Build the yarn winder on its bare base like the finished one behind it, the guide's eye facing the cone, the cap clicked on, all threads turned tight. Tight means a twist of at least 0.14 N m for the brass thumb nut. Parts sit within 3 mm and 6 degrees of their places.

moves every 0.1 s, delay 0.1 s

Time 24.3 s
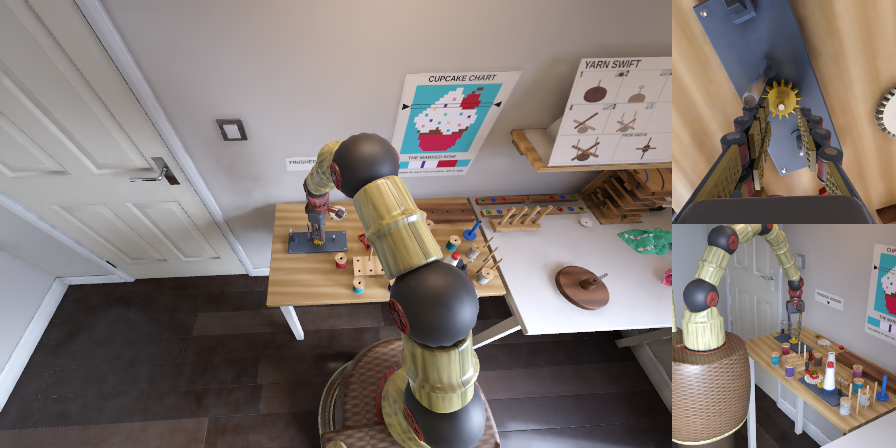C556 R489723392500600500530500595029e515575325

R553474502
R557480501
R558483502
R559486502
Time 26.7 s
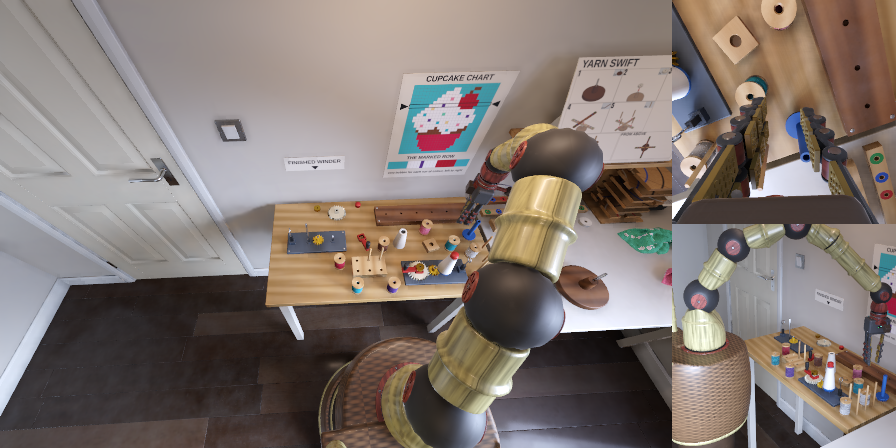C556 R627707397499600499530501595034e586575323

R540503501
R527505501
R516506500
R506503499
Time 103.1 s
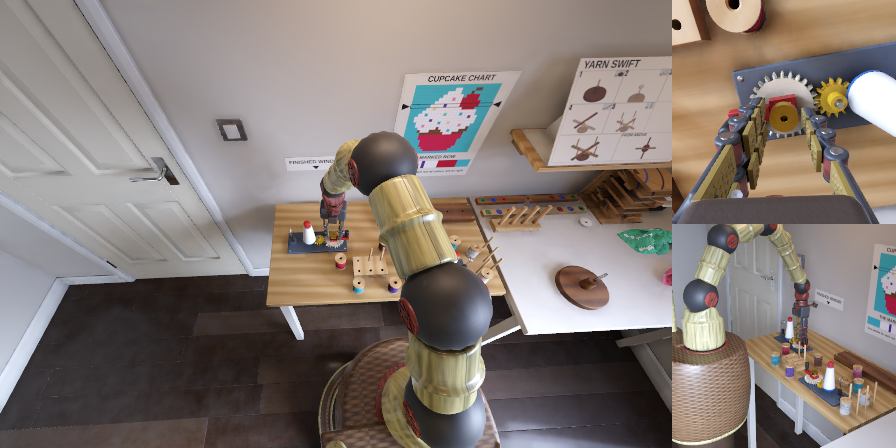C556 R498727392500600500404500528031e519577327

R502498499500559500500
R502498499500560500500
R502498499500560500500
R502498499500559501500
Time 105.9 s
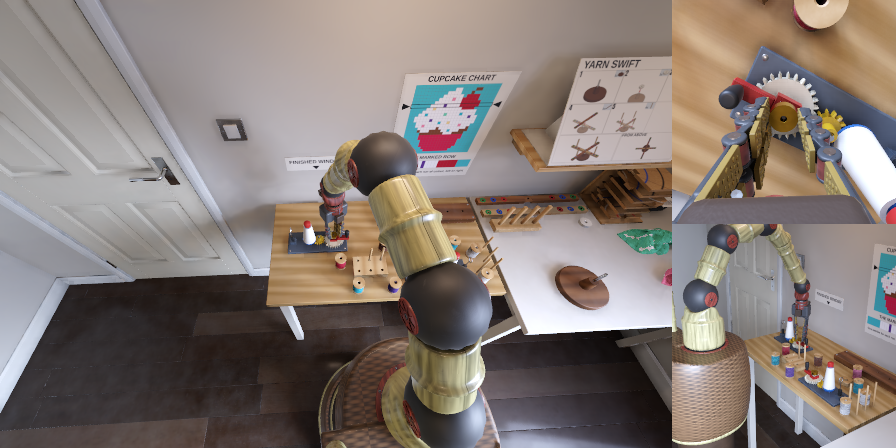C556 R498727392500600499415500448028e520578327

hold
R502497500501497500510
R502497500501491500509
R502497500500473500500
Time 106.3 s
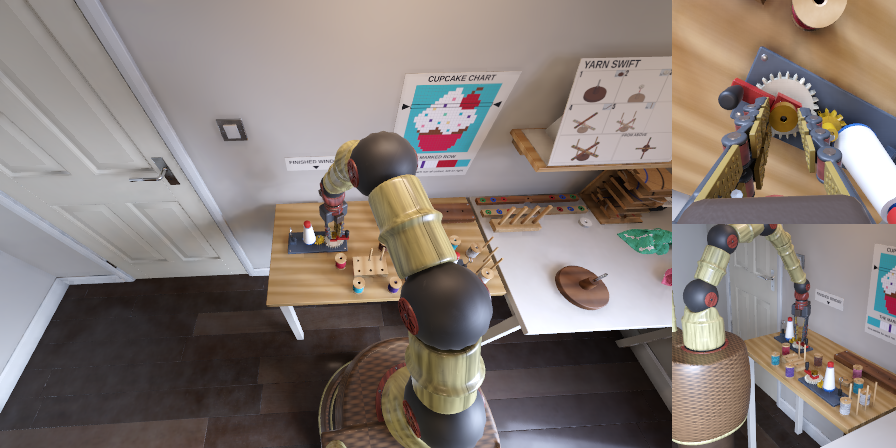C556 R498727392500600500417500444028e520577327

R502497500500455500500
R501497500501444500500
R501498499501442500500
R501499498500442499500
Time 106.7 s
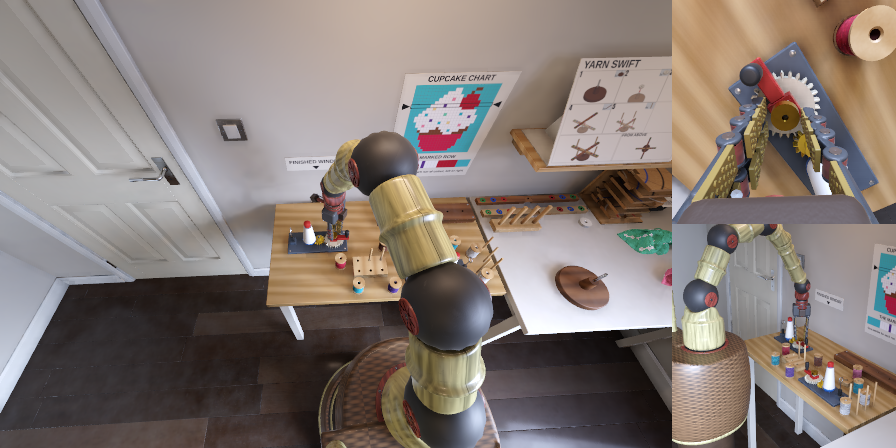C556 R498727392500600500471500404037e520577327

R501499498500443499500
R501498499500443500500
R501498499500443500500
R501498499500443500500
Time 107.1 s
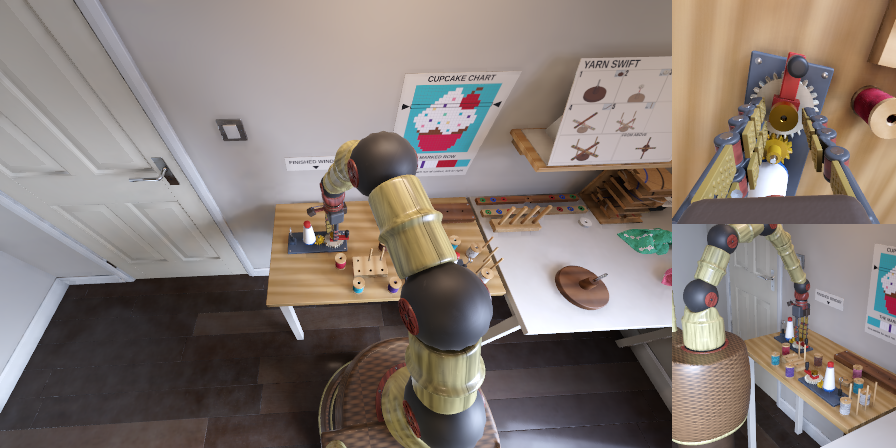C556 R498727392500600500547500412037e520577327

R501498499500443500500
R501498499500443500500
R501498500500443500500
R501498499501443500500
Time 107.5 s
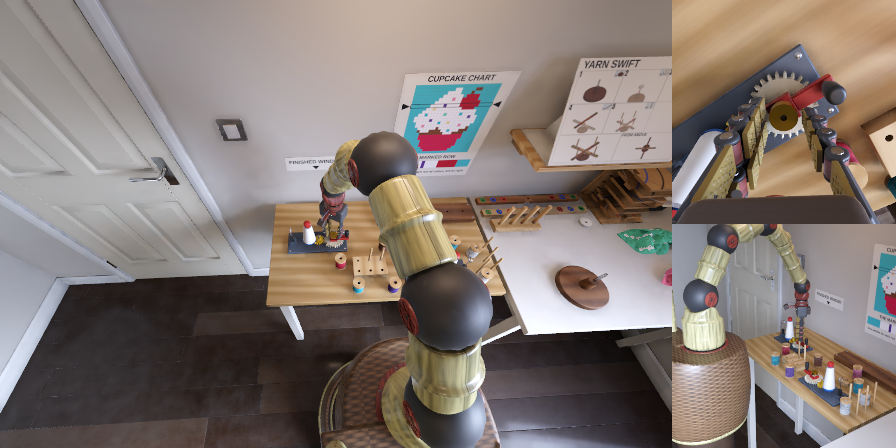C556 R498727392500600500596500472037e519577327

R501498499501443500500
R501498499501443499500
R501498499500443499500
R501499499500443499500
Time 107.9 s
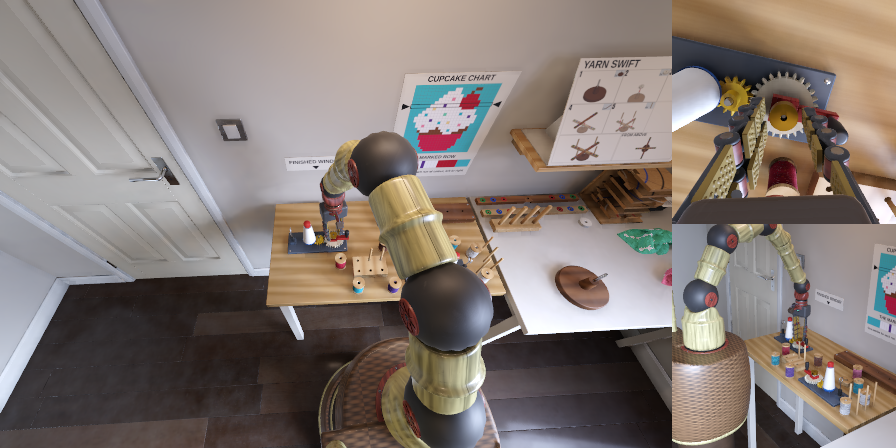C556 R498727392500600500588500548037e519577327

R501499499500443500500
R501498499500443500500
R502498499500443500500
R501498499500443500500
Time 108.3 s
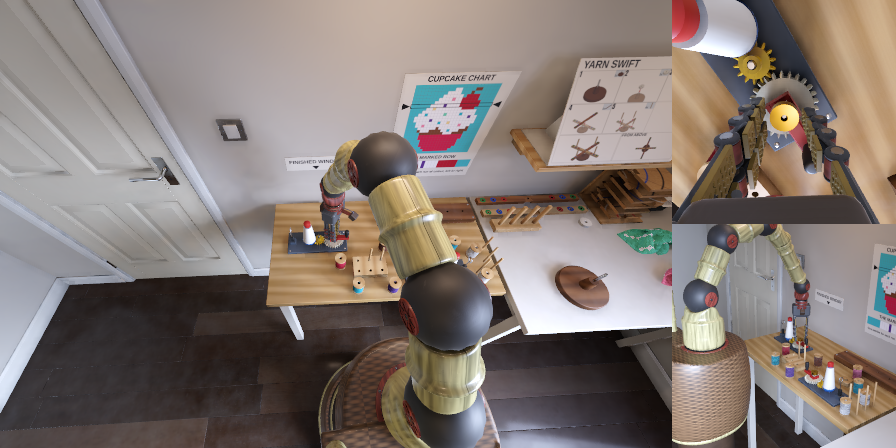C556 R498727392500600500527500596037e519577327

R501498499500443500500
R501498500501443500500
R501498500501443500500
R501498499500443500500
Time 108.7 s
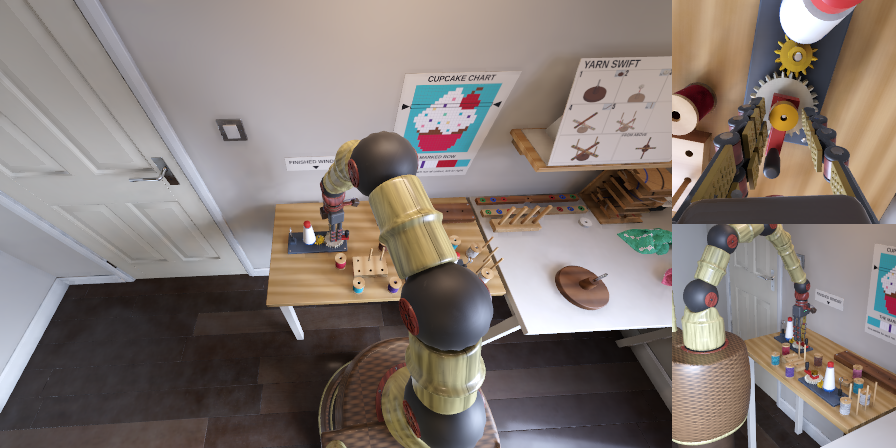C556 R498727392500600500451500587037e520577327

R501498499500447499481
R501499499500468500500
R501499499500494500500
R501498499500524500500
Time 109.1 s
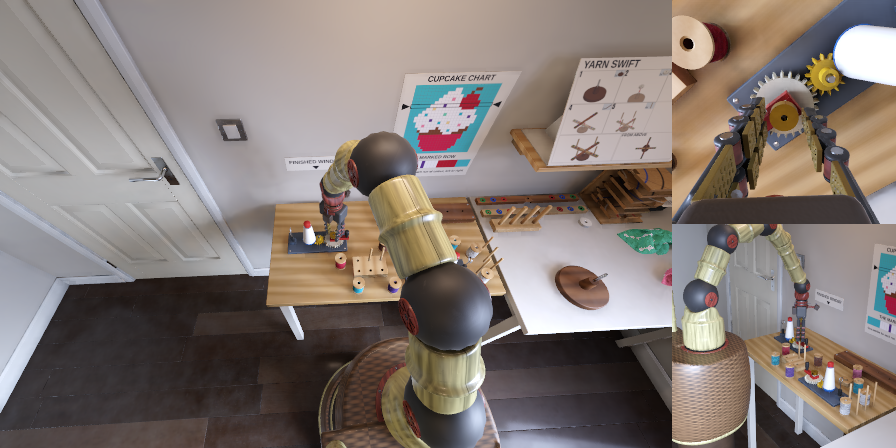C556 R498727392500600500417500556032e519578327

R501498499500544500500
R501498499500555501500
R501498499500557501500
R501498499500557500500
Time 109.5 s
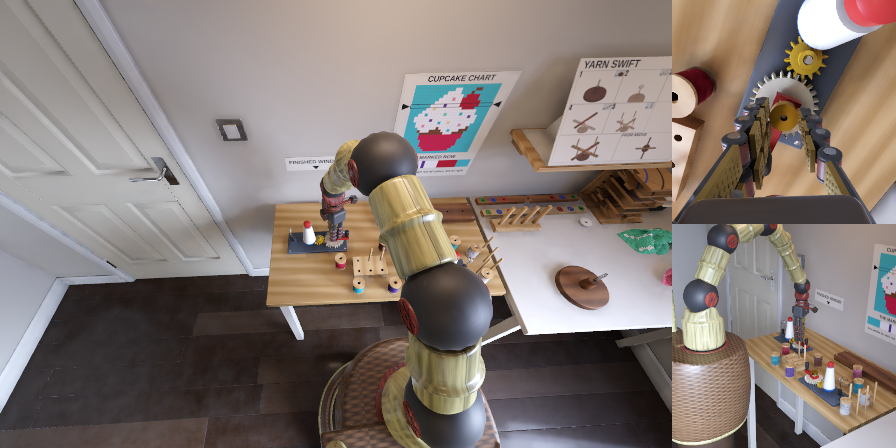C556 R498727392500600500471500596028e520578327

R501498499500557500500
R501498499500557500500
R501498499500557501500
R501498499500557501500
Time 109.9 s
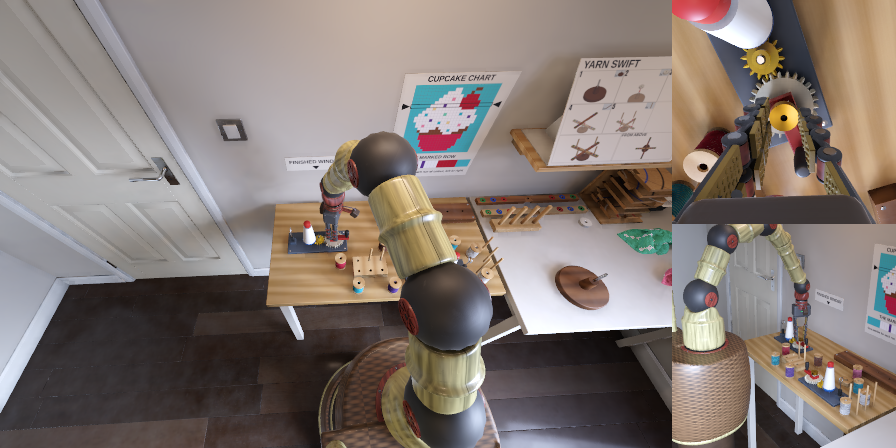C556 R498727392500600500547500588028e519578327

R501498499500558501500
R501498499500558500500
R501498499500557500500
R501498499500557501500
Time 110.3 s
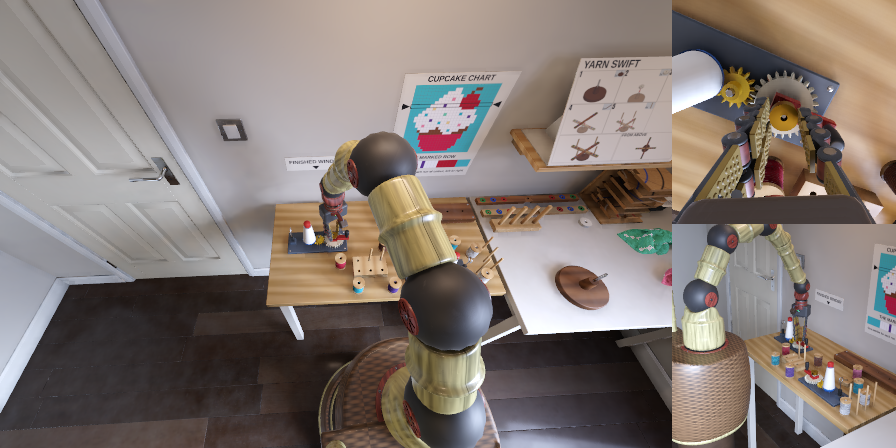C556 R498727392501600500598500519028e519578327

R501497499500557501500
R501497500500557501500
R501497500500557501500
R502497499500557501500
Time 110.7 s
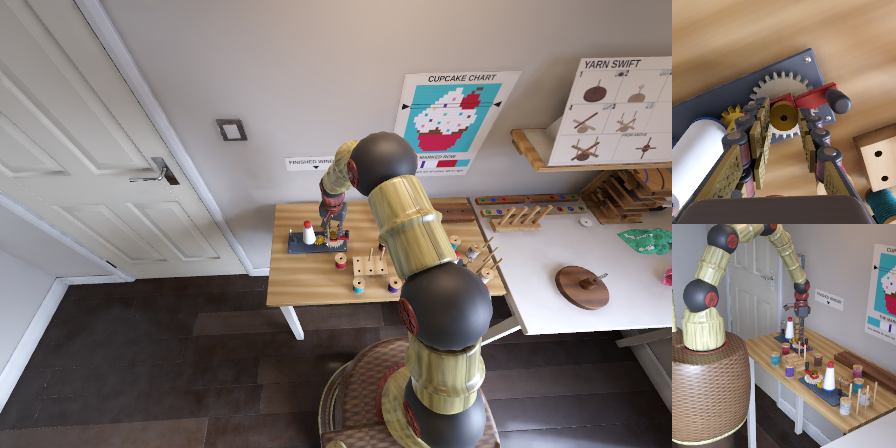C556 R498727392500600499588499452028e519578327

R502497499501557501500
R502497499501557500500
R502497499500557500500
R502497499500557500500
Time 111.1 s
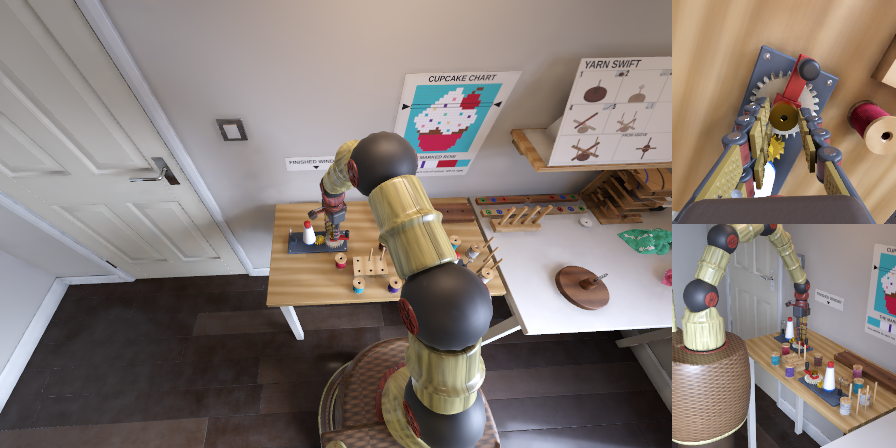C556 R499727392500600499528499404028e520578327

R502497499500557500500
R502497499500558500500
R501498499500493500500
hold
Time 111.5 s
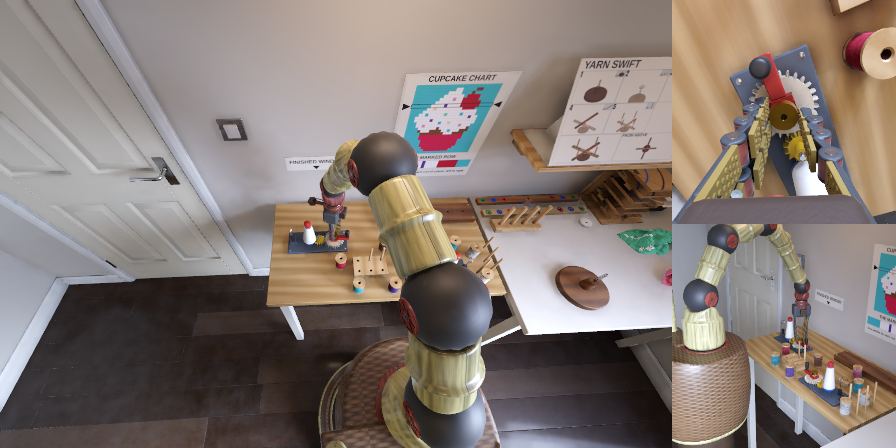C556 R499727392500600499472499404028e520578327

hold
hold
hold
R501498499500513500500
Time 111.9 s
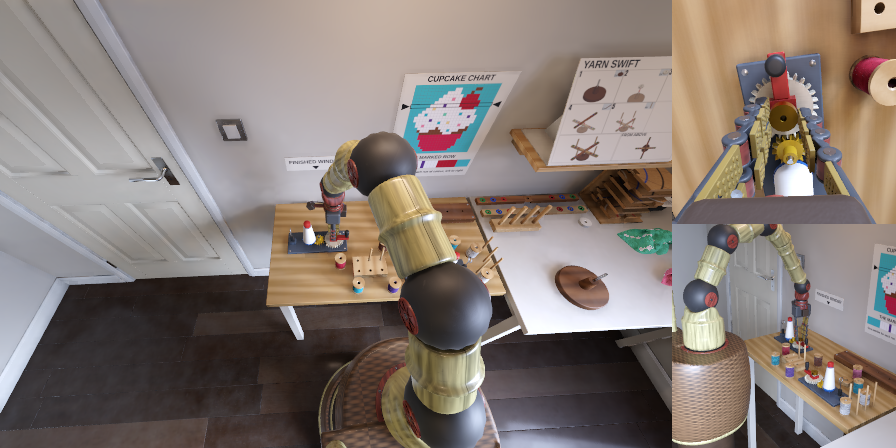C556 R498727392500600499496499400027e519578327

R501498499500523500500
R501498499500520500500
hold
hold
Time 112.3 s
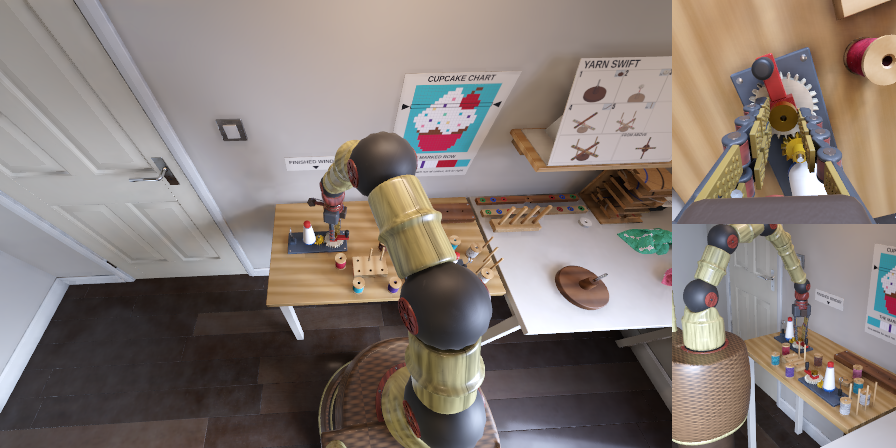C556 R498727392500600499474499403027e519578327

hold
R501498499501501500510
R501498499501501500509
hold
hold
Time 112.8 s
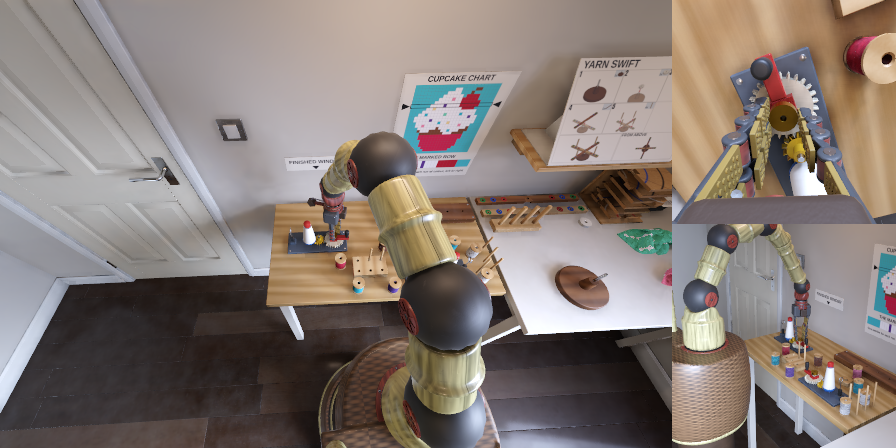C556 R498727392500600500474500404027e519578327

hold
hold
R501499499
hold
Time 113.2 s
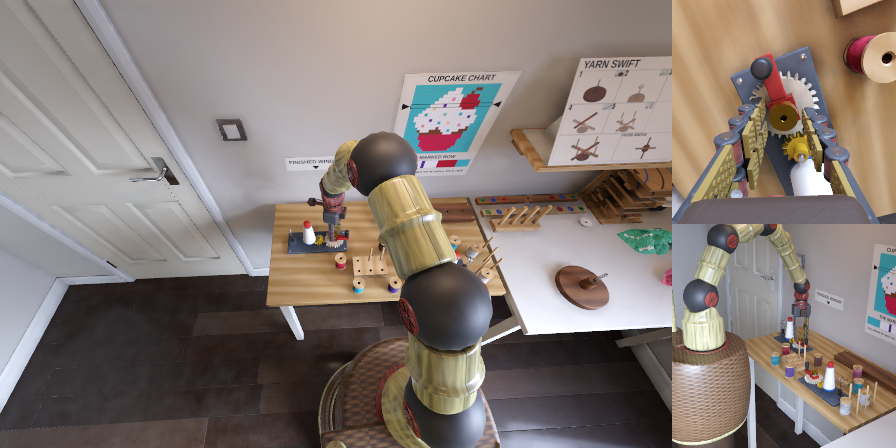C556 R498727392500600500473500404037e519578327

R501494499
R501485499
R501472499
R501461499
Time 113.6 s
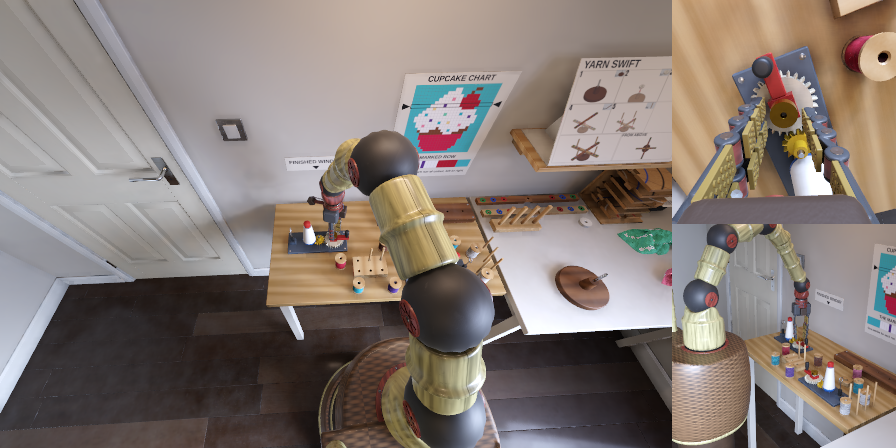C556 R498722392500600500473500404037e520574325

R502452495500500500540
R504448490500500500540
R507451483499500500540
R508458478500500500540
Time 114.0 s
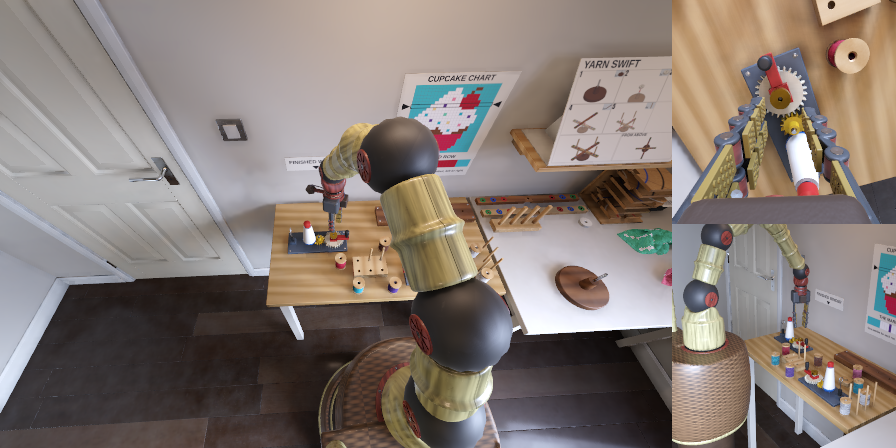C556 R499704389500600501473501404037e523562315

R508468478500500500540
R506478482500500500540
R505488489499500500540
R503495494499500500540
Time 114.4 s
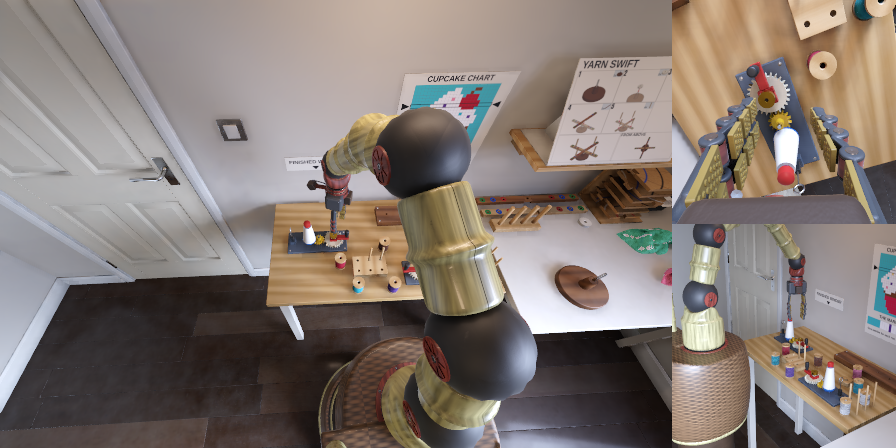C556 R501694383500600501473501404063e526555307

R501498498499500500540
R501499499500500500540
R501498499500500500540
R501498499500500500540
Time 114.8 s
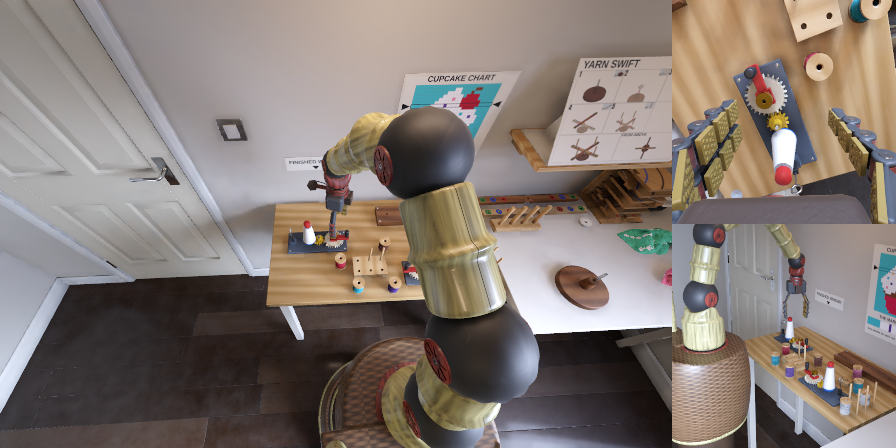C556 R501694382500600501473501404098e526554307

R501498499500500500534
hold
hold
hold
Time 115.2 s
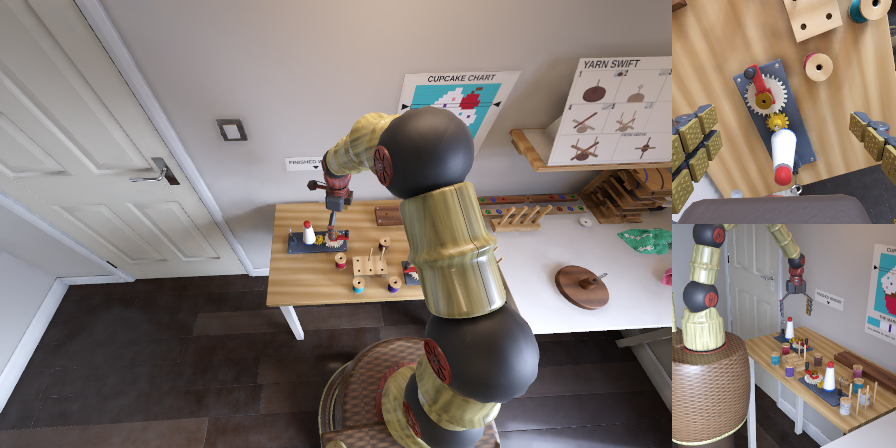C556 R501694382500600500473501404132e526555307

hold
hold
hold
hold
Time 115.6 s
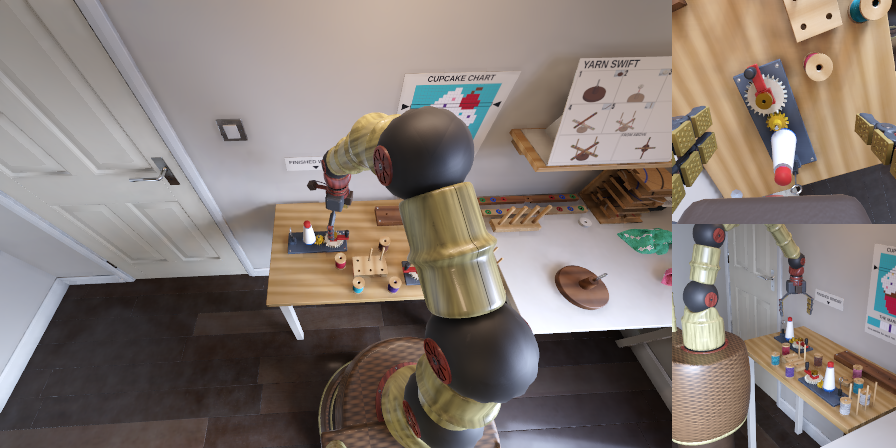C556 R501694382500600500473501404132e526555307

hold
hold
hold
hold
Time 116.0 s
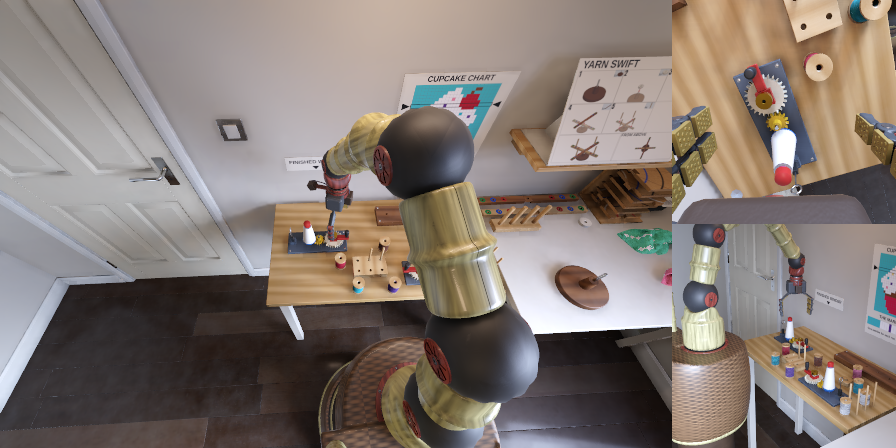C556 R501694382500600500473501404132e526555307

done
